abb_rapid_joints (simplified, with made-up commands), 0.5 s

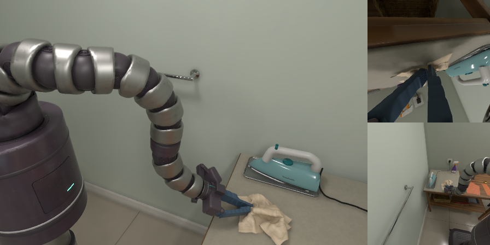R joints -19 33 -11 23 14 -22 12, 625 342 851, 76 39 -52, -34 92 19, 1. Torso joints 437. Camera 689 -321 1599, -37 77 -52, 91 42 -2
MoveAbsJ [-19.1,32.6,-10.6,22.5,13.8,-22.1,11.6], v10, fine, tool0;
g_MoveTo 1.3;
Set_torso [437.4];

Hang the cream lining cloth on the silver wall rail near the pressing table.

MoveAbsJ [-19.7,27.0,-12.6,25.8,12.3,-19.9,14.5], v200, fine, tool0;
g_MoveTo 0.2;
